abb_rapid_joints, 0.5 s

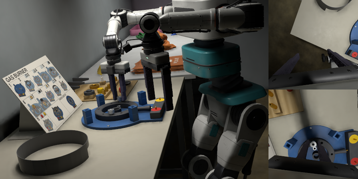R joints 93 29 -104 99 -89 78 -152, 454 -112 59, 0 -1 -100, -65 76 0, 36. L joints 113 69 -107 96 -81 94 -151, 449 410 177, 0 0 -100, 5 -100 0, 128. Torso joints 345. Base. Camera 867 1586 587, -26 -92 -28, -94 31 -14
T_ROB_R: MoveAbsJ [93.5,29.4,-103.8,98.5,-88.8,77.9,-151.7], vmax, fine, tool0;
T_ROB_R: g_MoveTo 35.9;
T_ROB_L: MoveAbsJ [112.8,68.9,-106.9,95.8,-81.4,93.6,-151.0], vmax, fine, tool0;
T_ROB_L: g_MoveTo 128.0;
Set_torso [344.9];
Set_base [0.0,0.0,0.0];

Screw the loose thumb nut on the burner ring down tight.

T_ROB_R: MoveAbsJ [93.6,29.5,-103.9,99.0,-89.2,77.6,-151.2], vmax, fine, tool0;
T_ROB_R: g_MoveTo 0.0;
Set_base [0.0,-0.1,0.0];
